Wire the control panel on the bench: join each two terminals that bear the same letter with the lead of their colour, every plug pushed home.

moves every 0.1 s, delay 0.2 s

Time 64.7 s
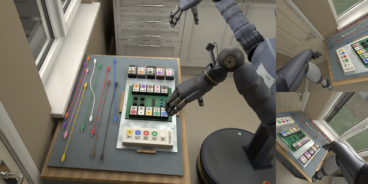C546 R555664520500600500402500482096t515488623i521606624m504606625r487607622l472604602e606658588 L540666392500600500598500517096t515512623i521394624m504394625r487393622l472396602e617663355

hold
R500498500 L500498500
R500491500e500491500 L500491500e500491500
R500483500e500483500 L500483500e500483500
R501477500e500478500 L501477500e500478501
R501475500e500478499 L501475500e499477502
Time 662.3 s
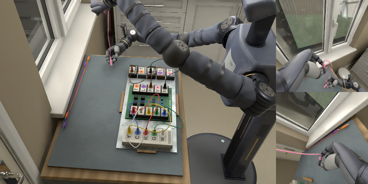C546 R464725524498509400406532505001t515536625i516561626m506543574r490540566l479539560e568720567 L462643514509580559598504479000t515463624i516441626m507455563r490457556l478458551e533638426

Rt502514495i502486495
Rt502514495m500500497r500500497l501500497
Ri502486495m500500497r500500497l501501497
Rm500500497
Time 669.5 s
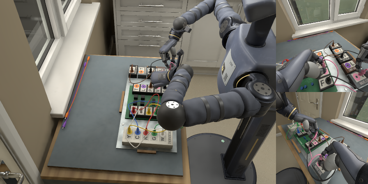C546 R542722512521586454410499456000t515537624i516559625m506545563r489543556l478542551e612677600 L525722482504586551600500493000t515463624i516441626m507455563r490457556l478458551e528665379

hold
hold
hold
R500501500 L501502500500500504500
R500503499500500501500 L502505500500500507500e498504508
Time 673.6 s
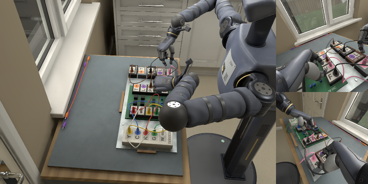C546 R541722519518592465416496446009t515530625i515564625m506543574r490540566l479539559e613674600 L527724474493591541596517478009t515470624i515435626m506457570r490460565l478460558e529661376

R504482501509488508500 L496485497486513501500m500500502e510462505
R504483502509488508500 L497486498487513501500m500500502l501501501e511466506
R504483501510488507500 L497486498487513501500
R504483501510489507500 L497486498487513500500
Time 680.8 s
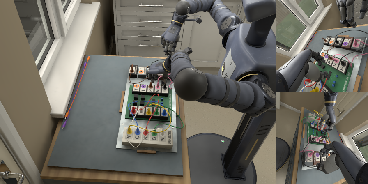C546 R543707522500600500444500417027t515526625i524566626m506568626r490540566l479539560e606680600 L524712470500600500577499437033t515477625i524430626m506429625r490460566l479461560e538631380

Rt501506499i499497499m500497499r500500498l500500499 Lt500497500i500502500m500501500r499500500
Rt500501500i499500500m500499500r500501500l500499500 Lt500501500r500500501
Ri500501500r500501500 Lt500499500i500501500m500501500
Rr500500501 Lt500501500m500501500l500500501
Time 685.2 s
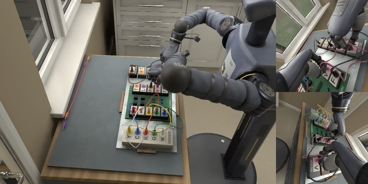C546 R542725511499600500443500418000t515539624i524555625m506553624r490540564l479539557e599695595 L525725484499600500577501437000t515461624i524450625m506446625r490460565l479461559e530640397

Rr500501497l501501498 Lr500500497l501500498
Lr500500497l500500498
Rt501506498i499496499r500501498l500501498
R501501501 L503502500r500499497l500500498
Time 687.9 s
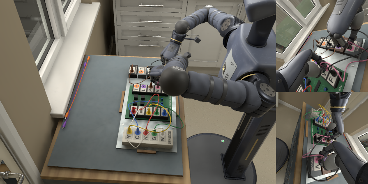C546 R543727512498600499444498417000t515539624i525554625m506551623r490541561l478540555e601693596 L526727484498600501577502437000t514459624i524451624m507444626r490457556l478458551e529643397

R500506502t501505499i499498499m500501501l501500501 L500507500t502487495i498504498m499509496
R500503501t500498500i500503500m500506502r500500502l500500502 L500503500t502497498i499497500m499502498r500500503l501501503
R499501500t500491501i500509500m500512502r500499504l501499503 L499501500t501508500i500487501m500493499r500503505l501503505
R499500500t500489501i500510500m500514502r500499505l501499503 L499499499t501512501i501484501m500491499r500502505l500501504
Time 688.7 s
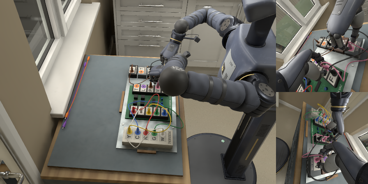C546 R542726512499600500443500418021t515529625i525565625m506565626r490540565l479539559e600694596 L526726483500600500577500437021t515471624i525434625m506437624r490459562l478461556e529643396

R495491506 L496490493t500499500r500500502
R493487509 L494488489m500498501r500500502l501500502e507489487
R494484511 L494485487m500502500r500500502
R497482513 L496483486m500504500l500500501
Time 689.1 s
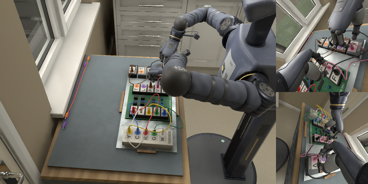C546 R541722514500600500443500418023t515528624i524566625m506566626r490540566l479539560e600693596 L525722481500600500577500437024t515472625i524435625m507431625r490460564l479461558e530640394

R502478513 L500482488
R508476510 L503482490
R509479507 L503485493
R507485505 L502489495
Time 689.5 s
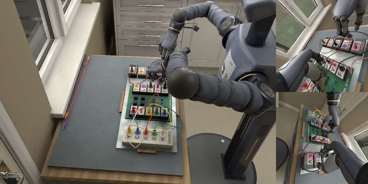C546 R541713519499600500443500418023t515528624i524566625m506566626r490540566l479539560e602687598 L524715476500600500577500437022t515472624i524435625m507434625r490460566l479461560e534635386

R503493503 L501494497
R501498501
hold
hold
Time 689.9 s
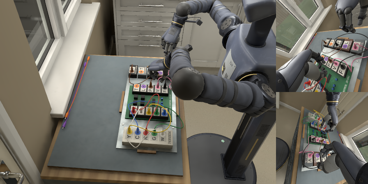C546 R543708521499600500444500417023t515528624i524566625m506566626r490540566l479539560e605681599 L525710474499600500577500437022t515472624i524435625m507434625r490460566l479461560e537632383

hold
Lt500504501i500494502m499504498
Lt500516502i498481503m498516486
Lt500530501i495469501m499523466
Lt500534498i495468497m501517460
Lt500525496i494480495m501504471
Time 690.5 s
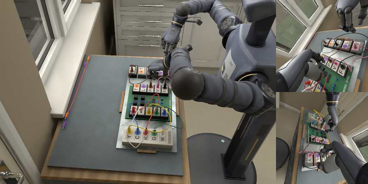C546 R543708521499600500444500417023t515528624i524566625m506566626r490540566l479539560e606681599 L524710474500600500577500437028t515477626i523426628m505441621r490460566l479461560e537632383

Lm501500485
hold
Lm500500495
Lm500499497
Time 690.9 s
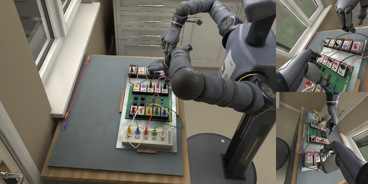C546 R543708521499600500444500417023t515528624i524566625m506566626r490540566l479539560e606681599 L524710474500600500577500437068t515511623i516398625m506457579r490460566l479461560e536632383

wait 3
Rt500499500i500502501m500499499
Rt500491502i499512503m499492494
Rt500476502i497526502m499479476
Rt500466499i496533498m500479459
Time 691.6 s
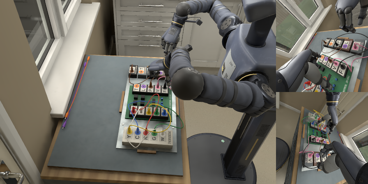C546 R543708521499600500444500417023t515528624i524566626m506565625r490540566l479539560e606681599 L524711474500600500577500437070t515513623i516398625m506457574r490460566l479461560e536633383

Rt500470496i494526495m501489463
Ri494514496m501500477
Rt500492498m501501490
Rm500500495
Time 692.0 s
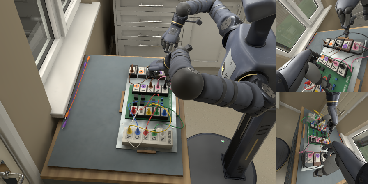C546 R543708521499600500444500417061t515496625i519601626m506542585r490540566l479539560e606681599 L524711474500600500577500437070t515513623i516398625m506457574r490460566l479461560e536633383

hold
hold
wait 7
R493495502501500501500t500511502i500494502 L496494498499502502500t500489501i499505500e504493499
R486489504503501503500t500517502i500488502 L490487496498503504500t500483501i499511500
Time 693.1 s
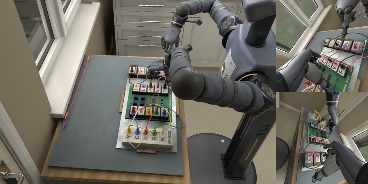C546 R543708521499600500443500417072t515488623i515606624m506543574r490540566l479539560e606681599 L524711474500600500577500437070t515513623i516398625m506457574r490460566l479461560e536633383

R481482504505502505500i500488501 L482478492496505506500t500484501
R476478504506503507500t500510500i500489500 L476473489494507508500t500487500i500506498
R469479506506503508500t500509499i500490499 L470474486494508509500t500487500i500509499
R462484509506503507500t500510500i500489500 L464480483494508508500t500488500i500513500
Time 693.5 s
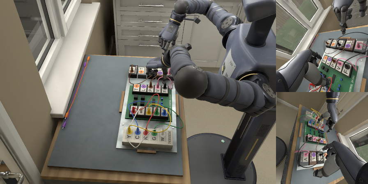C546 R538704522495600504442501418051t515503625i515594626m506543574r490540566l479539560e599685598 L520705472494600496574502433049t515497624i515409626m506457574r490460566l479461560e539629381

R456492511506503506500t500511500i500488500 L459490481494507507500t500489500i500513500e505502487
R452499511505502506500t500510500i500488500 L455499479495506507500t500491500i500512500e502506488
R451503512505502505500t500509500i500488500 L454503478496505507500t500492500i500512500e499510489
R451504512505502505500t500509500i500488500 L455504478496505506500t500492500i500511500e497512490
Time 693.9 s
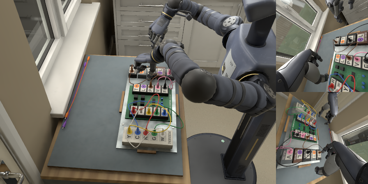C546 R522697526486598513439501421033t515514625i515580625m506543574r490540566l479539560e584690593 L504697465481598489566504425028t515483624i515422625m506457574r490460566l479461560e543627375

R451505512504502506500t500510500i500495500 L455504478496505506500t500493500i500505500e495513494
R450505513504502506500t500504500i500495500 L454504478496505507500t500497500i500503500e495513494
R450505513505502506500i500499500 L454505479496506507500t500501500e495513496
R450505512505502506500t500504499i500494499m500500499l500500499 L455505479496506506500t500496499i501506499m500500499r500500499l500500499e494513498
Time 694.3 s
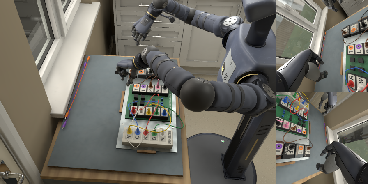C546 R500698532479596520436502423015t515526625i515567626m506543574r490540566l479539560e573693587 L484698455472595484559505420012t515473624i515435625m506457574r490460566l479461560e542632371

R451505512504502506500t500502500i499498500m500501500l501500500 L455504478496505506500t500498500i500501500m499500500r500501500l501500500e493514500
R452506513504502506500t500505499i500495499m500500499l500500499 L455506478496505506500t500495499i500504499m500500499r500500499e492515501
R454511512505502506500t501500500i500501500m500500501l500500501 L457511479496505507500t500500501i500498500m500500501r500500501
R456516511505502506500t500499500 L460515481496505507500
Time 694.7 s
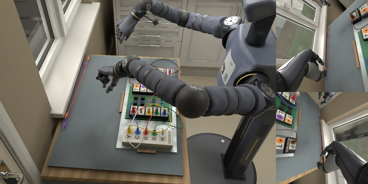C546 R478700537473593527434502425009t515530624i515563625m506543574r490540566l479539559e563693580 L463700445462591481552505415008t515470624i516438625m506457574r490460566l479461559e539638370

R459522511504502506500 L463521483495505507500
R462526510504502506500 L465525484495506507500t500501500
R463529510505502507500 L467528484496506507500
R464530510505502507500 L467528484496505507500
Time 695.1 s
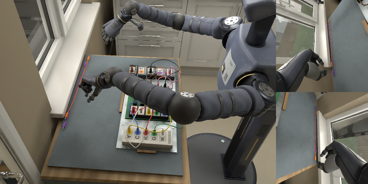C546 R458706542467588533431502427009t515530624i515564625m506544575r490540566l479539560e556694572 L445706437452585479545503411008t515470625i516437625m506457575r490460566l479461560e534647372

R466529509504502506500 L468527484496505506500
R469526508504502505500 L471524486496505506500
R476519506503501504500 L479519489497504505500
R485512504502501503500 L487512493498503503500
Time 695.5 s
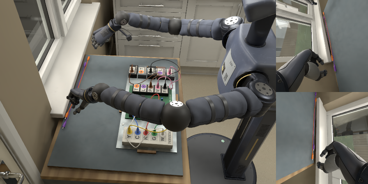C546 R442718547461583540429501430009t515529624i515564625m506544575r490540566l479539560e550697564 L430718430443579478537502407009t515471625i516437625m506457575r490460566l479461560e530661375

R493506503 L494505497
hold
R501500501500500501500
hold
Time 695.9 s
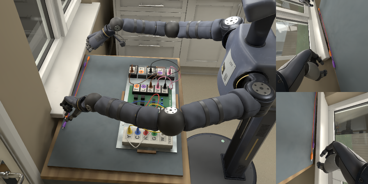C546 R435724548459580544428501431009t515529624i515564625m506544575r490540566l479539560e547697559 L423724426439576478533500406009t515471625i516437625m506457575r490460566l479461560e528670378

hold
hold
R500500500e500495504
Re500488508 Le500495501
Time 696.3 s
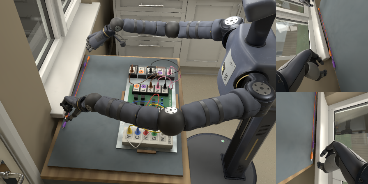C546 R435724549459580544428500431009t515529624i515564625m506544575r490540566l479539560e547698559 L423724427438576478533500406009t515471625i516437625m506457575r490460566l479461560e528670378

Re501483510
R500499500e501480510
Re500482508
Re500481507
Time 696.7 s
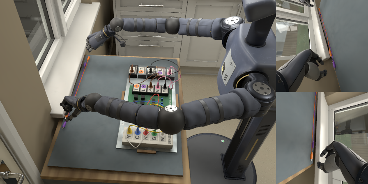C546 R435724549459580544428500431009t515529624i515564625m506544575r490540566l479539560e547693562 L423724427438576478533500406009t515471625i516437625m506457575r490460566l479461560e528669378

Re500481506
Re500480505
Re498480503
Re498479502
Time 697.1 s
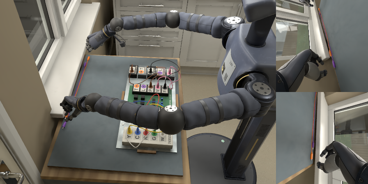C546 R435724549459580544428500431009t515529624i515564625m506544575r490540566l479539560e547685565 L423724427438576478533500406009t515471625i516437625m506457575r490460566l479461560e528669378

Re499481501
Re499482500
Re498480499
Re498480497 Le500501500
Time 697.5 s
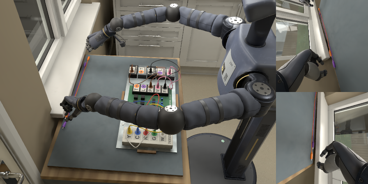C546 R435724549459580544428500431009t515529624i515564625m506544575r490540566l479539560e547676566 L423724427438576478533500406009t515471625i516437625m506457575r490460566l479461560e528669378

Re498481496
Re497483495
Re497486495
hold
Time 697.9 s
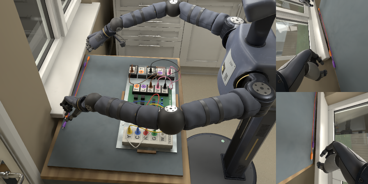C546 R435724549459580544428500431009t515529624i515564625m506544575r490540566l479539560e546668565 L423724427438576478533500406009t515471625i516437625m506457575r490460566l479461560e528669378

hold
hold
R499507501502500502500t500495500i500506500 L498506499499498502500t500505500i499494501
R498514502504501504500t500487500i500513500 L496513497498497504500t500513500i499487501
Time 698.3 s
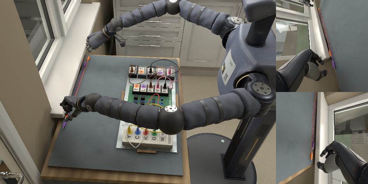C546 R435724549459580544428500431009t515529624i515564625m506544575r490540566l479539560e545664564 L423724427438576478533500406009t515471625i516437625m506457575r490460566l479461560e528669378

R496521502505502505500 L494519497498496505500
R495522502505502505500 L493522496498495505500
R494519501504501504500e494508491 L492519498498496504500
R493514501e493509490 L492514499
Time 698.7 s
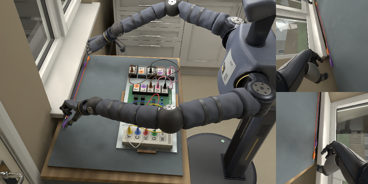C546 R433731550455575549426500432027t515518624i515576625m506544575r490540566l479539560e544666563 L421730425435572473538500408026t515482625i515425626m506457575r490460566l479461560e527670380

R492510501 L492511500
R494510500 L493509500
R496508500 L496508501
R499508500e500511499 L500508500
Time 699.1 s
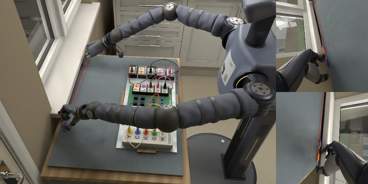C546 R430737550454572551426500433029t515517624i515577625m506544575r490540566l479539560e542670559 L418736425434570471540500409028t515483625i515424626m506457575r490460566l479461560e526675385

R502507501 L502506500
R503505501 L503505500
R506503499 L506504500
R509501498 L509501499
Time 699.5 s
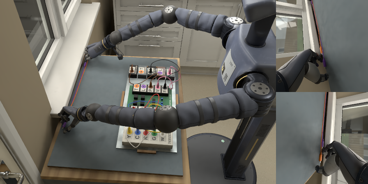C546 R430740550454572551426500433029t515516624i515577625m506544575r490540566l479539560e541674558 L418739425434570471540500409028t515483625i515424626m506457575r490460566l479461560e526678386

R512501498t501500500 L511500500
R513501497i500499500 L512499501e502492490
R513501494 L514500505
R513501490 L515501508
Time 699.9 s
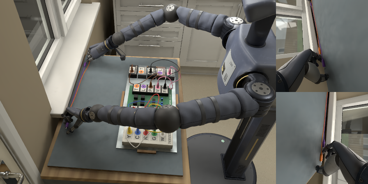C546 R434740550453572551426500433029t514517624i515578625m506544575r490540566l479539560e543674562 L422740425434569471540500408028t515483625i515424626m506457575r490460566l479461560e526674384

R514501487t502500500 L516500510
R514501488 L518500508
R515500492 L521500505
R515500495t503500501i501499501 L524500502
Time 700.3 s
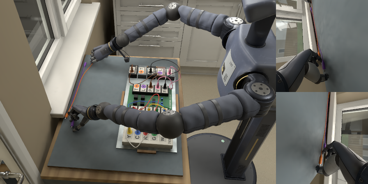C546 R440740545453572551426500433029t514517624i515577625m506544575r490540566l479539560e547674566 L428740428434569471540500409028t515483625i515424626m506457575r490460566l479461560e528674378

R515501497 L526500500
R513500498e507496508 L524498499
R509495499i500498500 L517494499
R504489499500501500500t501505500i500493499 L508489500500499500500t500494500i500506500
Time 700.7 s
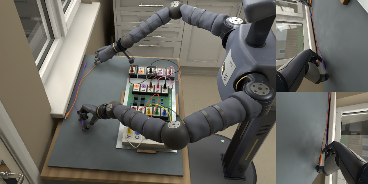C546 R446740543453572551426500433028t514518625i515578626m506544575r490540566l479539560e550675571 L439740429434569471540500409029t515483625i515423626m506457575r490460566l479461560e532677369

R498486501498504499500t499512499i500492499 L501486501502495499500t500487500i500513500
R495486502496507498500 L497487501504491497500t501494499i501506499m500500499r500500499l500500499
R494488502495510498500t499505500i499495500 L495489502505488496500t500498499i500505499l499500500
R494491502494513498500t500503500i500496500 L494491501505485495500t500500499i500503500
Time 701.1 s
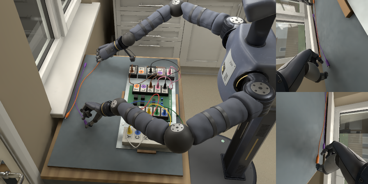C546 R447736543456574552423499436017t516525625i515570625m506543574r490540566l479539560e551672572 L442735429436571469545501411016t515475625i515432626m506457575r490460566l479461560e534676366

R494492502493513497500i500495500 L494492501506483495500t500494499i500508499m500500499l500500499
R494492502493513497500t500503499i500496499m500500499l500500499 L495492501506483495500t500499501i500502500m500500501r500500501l501500500
R494492502494513498500t500509498i501491498m500500497r500501498l500500498 L495492501506484495500t500498501m500500501e492495516
R494492502494513498500t500501500i500498500m500501500r500501500l501500500 L494492501506484495500t500502500i500499500
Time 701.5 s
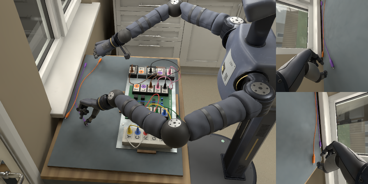C546 R445732544469580551413497451010t515529624i515565625m506543574r490540566l479539560e548670569 L440732429450578462564505424010t515472623i515438625m506457573r490460565l478461559e531675370

R494492503494513497500t500504499i500495499m500500499r500500499l501500499 L494492501506484495500t501495499i501506499m500500499r500500499l500500499
R495493503494513497500t500496501i499504501m500500502r500500501l500500501 L495493500506483495500t500498500i499500500m499500500r500500499l500500501
R494492502493513498500t500496501 L494492500505483495500t500495499i500503499m500500499l500500499
R494492503493513498500r500500501 L494492500505484495500t499500501i499497501m500500501r500500501l500500501
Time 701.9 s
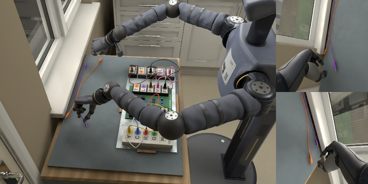C546 R443729545482586548405497470003t515534623i516560624m506544573r490541565l479539559e545669564 L438729429466585460581505442008t515471624i516440625m506457574r490460566l479461559e529673376

R495492503494513497500 L494491501506484496500
R495492503494513497500 L495492500506484496500
R495493502495511498500 L496494500505486496500i500499500
R496495502496508499500 L497495500504489496500
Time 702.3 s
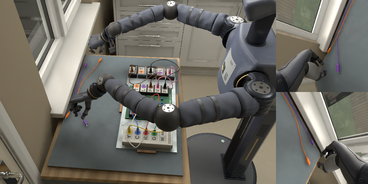C546 R441726546494591542401499489009t515530624i515564625m506544575r490540566l478539560e542669559 L436725429482590461594503465008t515470625i515437626m506457575r490460566l479461560e526673384

R498498501498505499500 L498497500
hold
hold
hold
